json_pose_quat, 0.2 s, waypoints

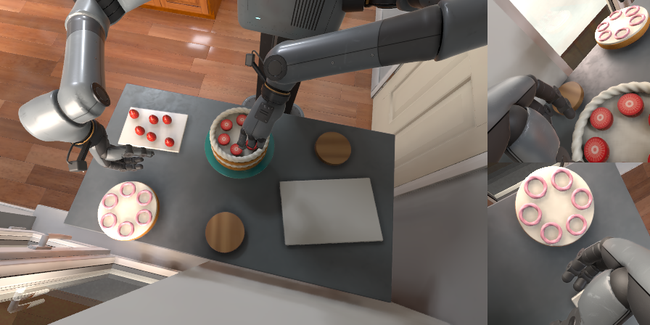R 576 -260 1027, -32 67 -67, 28 -61 -74, 49, tips 17 14 124, 27 80 124, 6 80 124, -16 80 121. L 435 -4 1014, 0 0 -100, -97 24 0, 36, tips 16 -10 123, 27 -82 125, 6 -44 74, -13 -40 66. Base. Camera 710 49 1614, -31 -9 -95, -27 96 0
{"right": {"position": [0.576, -0.260, 1.027], "rotation": [0.397, -0.891, -0.198, 0.091], "gripper": 0.049, "thumb": [0.017, 0.014, 0.124], "index": [0.027, 0.080, 0.124], "middle": [0.006, 0.080, 0.124], "ring": [-0.016, 0.080, 0.121]}, "left": {"position": [0.435, -0.004, 1.014], "rotation": [0.000, 0.616, -0.788, -0.001], "gripper": 0.036, "thumb": [0.016, -0.010, 0.123], "index": [0.027, -0.082, 0.125], "middle": [0.006, -0.044, 0.074], "ring": [-0.013, -0.040, 0.066]}, "base": [0.000, 0.000, 0.000]}

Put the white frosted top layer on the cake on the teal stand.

{"right": {"position": [0.577, -0.260, 1.027], "middle": [0.006, 0.079, 0.124]}, "left": {"position": [0.435, -0.004, 1.023], "rotation": [0.001, 0.616, -0.788, -0.002]}}
